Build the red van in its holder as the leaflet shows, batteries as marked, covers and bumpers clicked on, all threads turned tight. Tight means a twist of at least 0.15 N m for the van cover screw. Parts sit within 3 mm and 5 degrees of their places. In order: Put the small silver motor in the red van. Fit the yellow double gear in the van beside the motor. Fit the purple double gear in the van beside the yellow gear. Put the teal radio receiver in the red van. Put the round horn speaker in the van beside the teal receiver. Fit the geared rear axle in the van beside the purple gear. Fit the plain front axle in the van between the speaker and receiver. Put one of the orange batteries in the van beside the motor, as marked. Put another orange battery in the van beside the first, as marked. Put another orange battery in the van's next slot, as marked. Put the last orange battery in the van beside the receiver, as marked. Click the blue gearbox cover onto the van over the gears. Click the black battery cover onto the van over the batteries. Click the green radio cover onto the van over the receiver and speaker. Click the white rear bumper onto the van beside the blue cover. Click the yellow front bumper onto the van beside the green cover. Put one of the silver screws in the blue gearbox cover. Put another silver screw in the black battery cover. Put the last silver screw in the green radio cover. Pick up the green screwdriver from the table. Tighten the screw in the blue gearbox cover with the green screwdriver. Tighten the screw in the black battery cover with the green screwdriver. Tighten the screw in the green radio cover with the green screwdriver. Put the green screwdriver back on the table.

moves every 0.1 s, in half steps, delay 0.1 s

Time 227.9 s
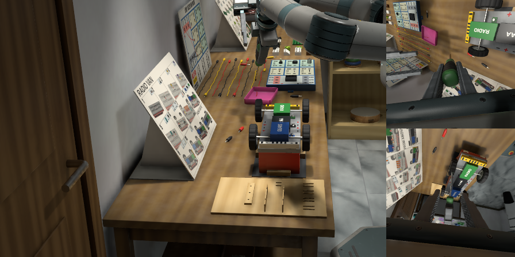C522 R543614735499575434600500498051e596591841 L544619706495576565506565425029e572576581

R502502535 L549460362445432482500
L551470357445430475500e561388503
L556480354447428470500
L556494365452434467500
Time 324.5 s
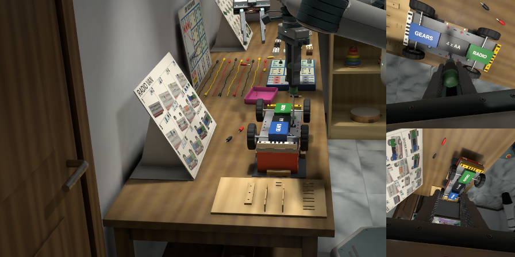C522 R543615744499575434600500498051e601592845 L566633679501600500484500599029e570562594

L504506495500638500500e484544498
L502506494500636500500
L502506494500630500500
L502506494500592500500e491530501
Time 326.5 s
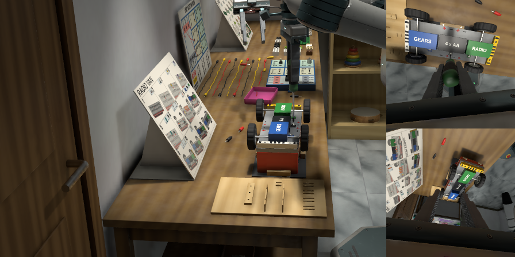C522 R543615744499575434600500498051e601592845 L566631679501600500480501598029e570562594

L501498498500366500500
L501498498500366500500e519458505
L501498498500368500500
L501496496500368500500e522454510
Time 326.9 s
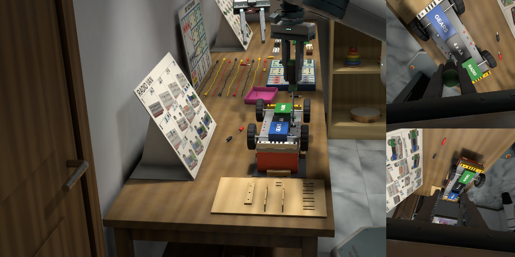C522 R543615744499575434600500498051e601592845 L566631679501600500416501554029e574554595

L503496497500368500500
L501498496499366502500e523452513
L503498497500366500500
L501498496498366499500e525452518
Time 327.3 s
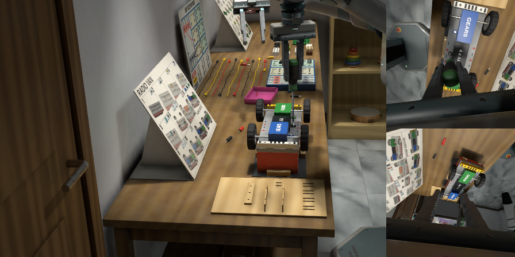C522 R543615744499575434600500498051e601592845 L566631679500600500402500478029e578546596

L501498496500368500500
L501498496500368500500e531448524
L503498497499368502500
L505496498500366500500
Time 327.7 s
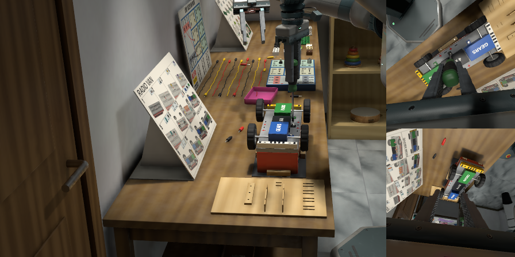C522 R543615744499575434600500498051e601592845 L566631678501600500447500415029e583537599

L505496498500366500500e533448531
L503498497500368500500
L503498497499368502500e539444544
L503498497499374502500
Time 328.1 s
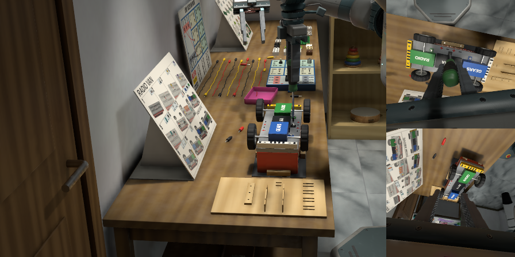C522 R543615744499575434600500498051e601592845 L566631678501600500524500403029e589528604

L503504499500410500500
L503510499e499496515
L501514496500486500500e484516498
L501512496e479522492
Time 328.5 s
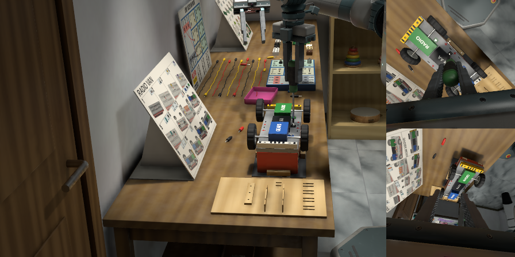C522 R543615744499575434600500498051e601592845 L566632678501600500567499426029e594521610

L501510496
L503508497
L501508496
hold
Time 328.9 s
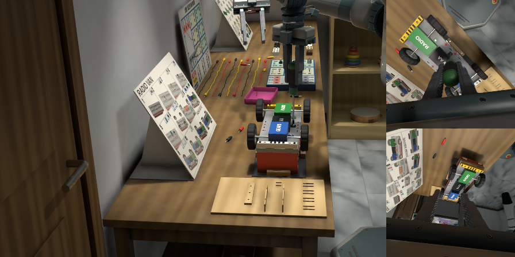C522 R543615744499575434600500498051e601592845 L567633678501600500567500426029e591524608

hold
L501506496500544500500
L501506496500590500500
L500506496500624500500e457556467
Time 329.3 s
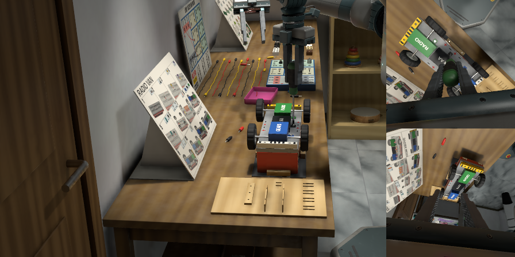C522 R543615744499575434600500498051e601592845 L567633679501600500558500418029e591525608

L500506496500634500500
L499506497500636500500
L501506498499636502500e462560475
L499506497500638500500
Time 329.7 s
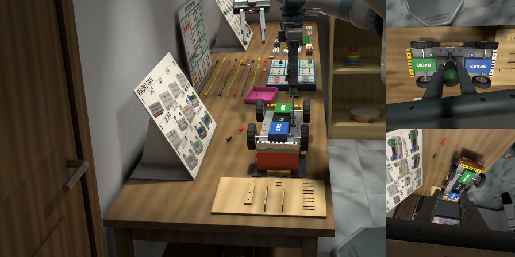C522 R543615744499575434600500498051e601592845 L566633679501600500484500401029e584534601

L499506497500638500500e467556479
L499506497502638501500
L501506498502636501500e471550485
L501506498502636501500
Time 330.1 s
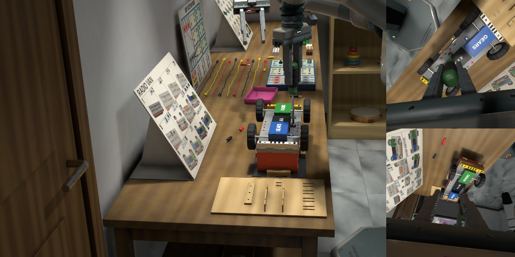C522 R543615744499575434600500498051e601592845 L566633679501600500418501443029e579543598

L503506499502638501500e474550490
L503506499500638500500
L503506499502638501500e477550494
L503506497502638501500
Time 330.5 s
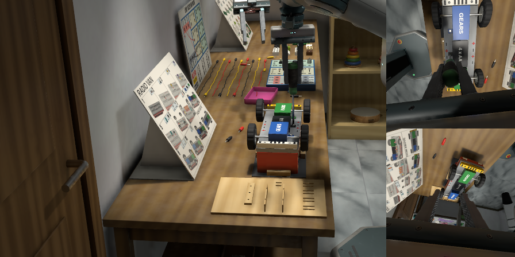C522 R543615744499575434600500498051e601592845 L566633679501600500402501520029e575551596

L503506497502638501500
L503506497502638501500e479548499
L503506497500636500500
L503506497500636500500
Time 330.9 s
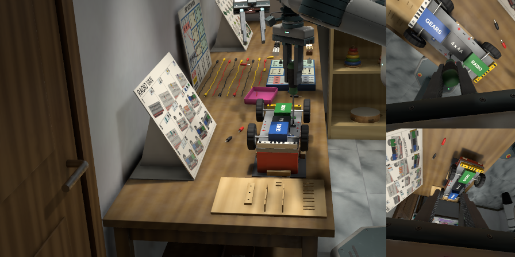C522 R543615744499575434600500498051e601592845 L566633679501600500447500585029e571559594

L503506497500638500500e482546497
L504506495500638500500
L504506495500638500500e485540499
L504506495500638500500
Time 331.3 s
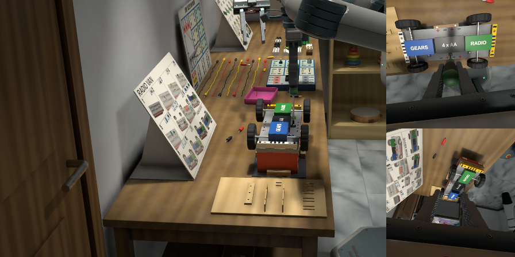C522 R543615744499575434600500498051e601592845 L567633679500600500524500597029e569566594

L502506494500630500500
L502506494500592500500
L502506494500550500500
hold
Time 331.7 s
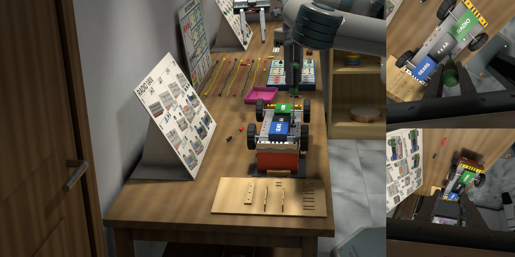C522 R543615744499575434600500498051e601592845 L567633679501600500579499562029e567572594

hold
hold
L501496496498496499500
L501486496498490499500
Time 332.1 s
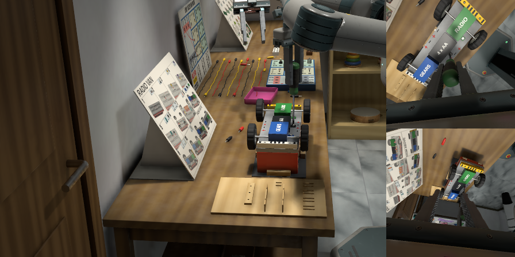C522 R543615744499575434600500498051e601592845 L567633679500600501581499558029e566573594

L501482496e503484503
L503478497497488501500e505476504
L504486500499454502500e508474503
L502492501499412502500e508474501
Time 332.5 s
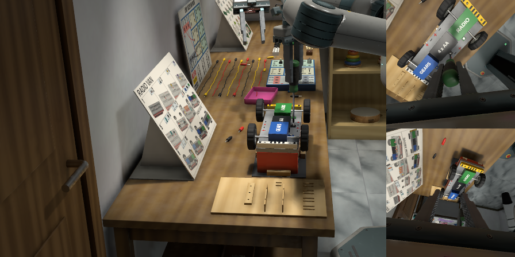C522 R543615744499575434600500498051e601592845 L567631678501600500578500563029e567571594

L500498500500382500500e511470498
L500498500500370500500
L501498498500368500500e516460504
L501498498499368502500
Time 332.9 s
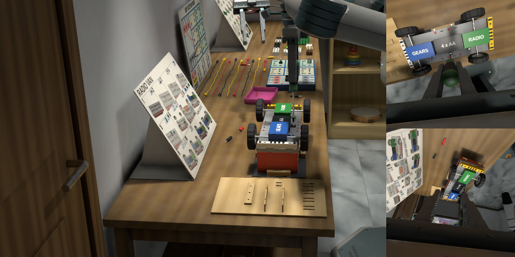C522 R543615744499575434600500498051e601592845 L566631679501600500520500598029e569565594

L501498498499368502500
L501498498499368502500e518460504
L501498498500366500500
L501498498500366500500e520456503
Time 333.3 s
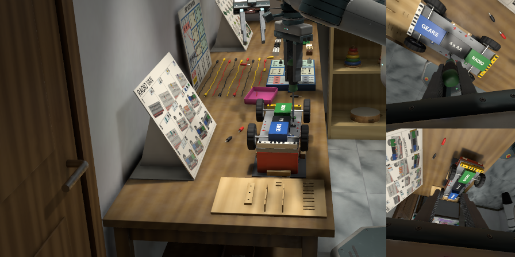C522 R543615744499575434600500498051e601592845 L566631679500600500444501583029e572558595

L501498498500366500500
L501496496500368500500e522454510
L501498496500368500500
L501498496500368500500e525452513
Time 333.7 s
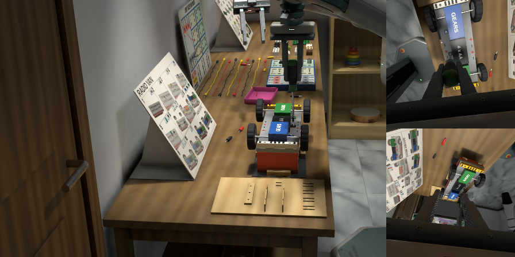C522 R543615744499575434600500498051e601592845 L566631679501600500402501518029e575550595

L503498497500366500500
L503496497497366501500
L503496497497366501500e527452521
L503498497500368500500
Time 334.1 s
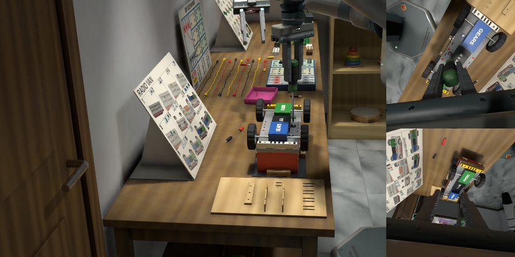C522 R543615744499575434600500498051e601592845 L566631679501600500413500450029e580542598

L501498496500368500500e532448523
L503498497500368500500
L503496497499366502500
L504498500499366502500e535446537
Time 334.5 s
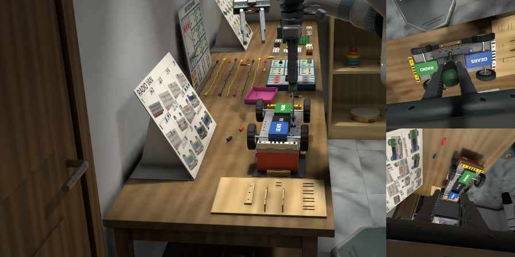C522 R543615744499575434600500498051e601592845 L566631678501600500484500401029e586533602

L503498497499366502500
L503498497500374500500e537448544
L503504497500412500500
L503510499500454500500e500496513
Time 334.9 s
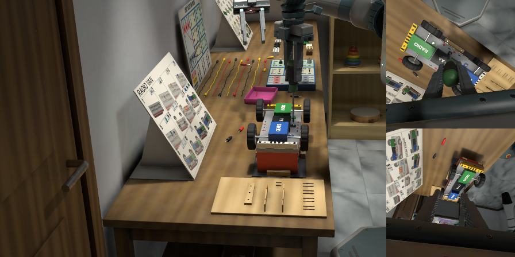C522 R543615744499575434600500498051e601592845 L566631678501600499551499414029e592523608

L503514499e482518496
L501514498e478524490
L501510496e482518491
L503508497
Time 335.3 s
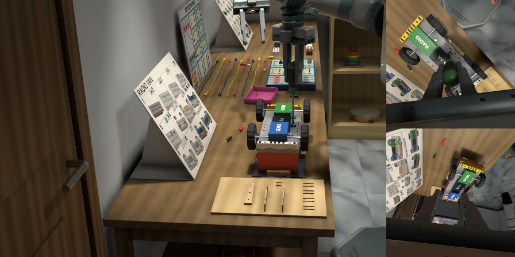C522 R543615744499575434600500498051e601592845 L566633679501600500568499426029e592523609

hold
hold
hold
hold
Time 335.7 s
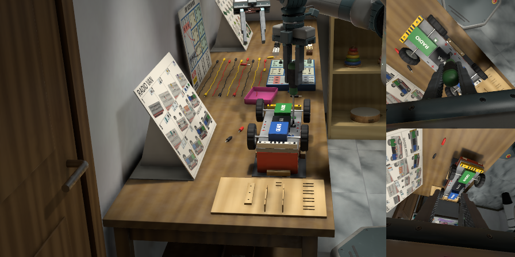C522 R543615744499575434600500498051e601592845 L567633679501600500568499426029e591524608

hold
L501506496500546500500
L501506496500590500500e467542473
L500506496500624500500
L500506496500634500500e459560466
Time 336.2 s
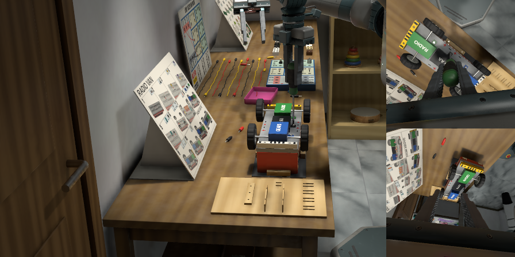C522 R543615744499575434600500498051e601592845 L567633679501600500550499414029e589527606

L500506496500636500500
L500506496500636500500e463560473
L499506497500636500500
L499506497500638500500e466554481
